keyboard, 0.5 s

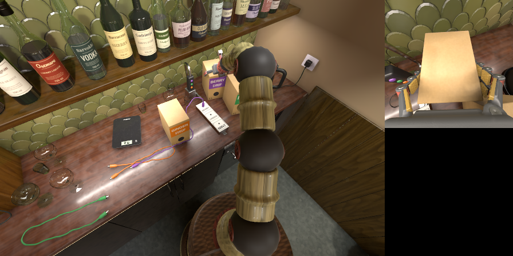R 143 750 940, -12 75 65, 98 -3 22, 113. Base. Camera 922, 0 83 56, 100 0 0

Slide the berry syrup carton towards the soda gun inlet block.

> d5 f5 s2 i1 q1 l1 x6
